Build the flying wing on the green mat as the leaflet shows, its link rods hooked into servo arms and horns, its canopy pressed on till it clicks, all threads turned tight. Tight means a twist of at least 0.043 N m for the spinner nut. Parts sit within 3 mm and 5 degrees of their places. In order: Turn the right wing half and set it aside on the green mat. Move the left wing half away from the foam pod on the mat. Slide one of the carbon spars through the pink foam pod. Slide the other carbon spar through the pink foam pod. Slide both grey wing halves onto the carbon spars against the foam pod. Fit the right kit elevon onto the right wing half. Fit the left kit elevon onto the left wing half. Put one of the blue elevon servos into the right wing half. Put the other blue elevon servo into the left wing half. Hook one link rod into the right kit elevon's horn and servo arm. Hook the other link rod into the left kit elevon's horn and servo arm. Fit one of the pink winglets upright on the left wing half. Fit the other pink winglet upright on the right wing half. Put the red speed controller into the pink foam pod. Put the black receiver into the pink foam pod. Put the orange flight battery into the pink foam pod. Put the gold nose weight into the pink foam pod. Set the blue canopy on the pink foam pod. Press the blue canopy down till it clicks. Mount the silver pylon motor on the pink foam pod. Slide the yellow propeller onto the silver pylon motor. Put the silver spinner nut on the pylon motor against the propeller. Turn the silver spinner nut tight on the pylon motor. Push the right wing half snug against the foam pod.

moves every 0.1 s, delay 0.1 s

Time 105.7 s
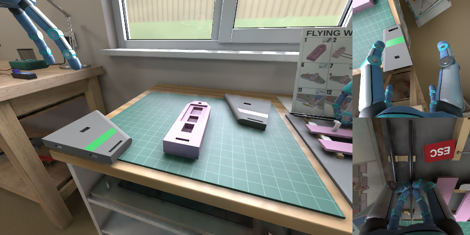C528 R620547344500600501412500453009t500489623i511500623m500511623r489500622e618464277 L439507309499600499520499402126t500573623i573500623m500427623r427500623e376451275 E503528

R479461490 L511485503500491500500
R464471484 L528496509500479499500
R451484480e498475495 L543513515499467499500
R446494479499500501500e493479499 L552523519499461499500
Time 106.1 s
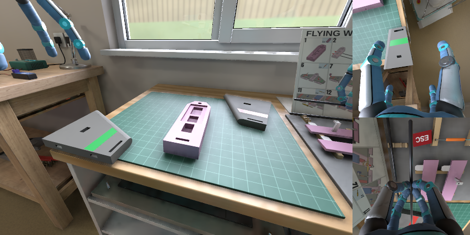C527 R611534340500600501412501453009t500489623i511500623m500511623r489500622e621452273 L445504311500600499535499406126t500573623i573500623m500427623r427500623e380450280 E503528

R445497478e491484502 L554524520499459499500
R444498477i493499496r505499498 L556523519499457498500
R444498476499500500500 L556523518499457498500
R444498477 L555524519499457499500
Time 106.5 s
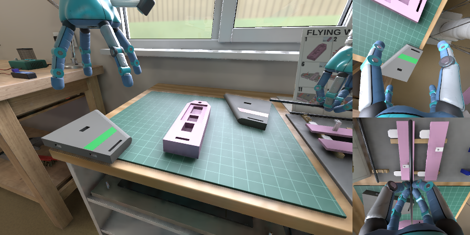C528 R587532330500600501412500453009t500489623i511500623m500511623r489500622e617444273 L468514320501600497582497443126t500573623i573500623m500427623r427500623e401455293 E503528

R445499477 L555525520499457499500
R447500478 L555524519499457499500
R451502480 L554524518498459499500
R462509484 L547523516498464499500
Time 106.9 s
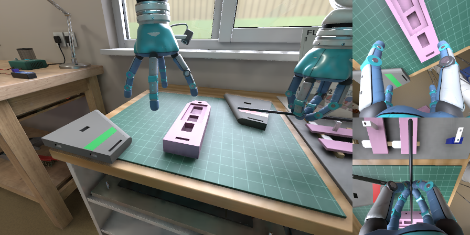C528 R564532321501600500412501453009t500489623i511500623m500511623r489500623e608439278 L492526329504600497600496504126t500573623i573500623m500427623r427500623e425462300 E503528

R473515488499500501500 L538522513499470499500
R485522492e485510512 L522521508500482499500
R493526496 L508519502500493499500
R498525498i493499497r505499498 L500511500
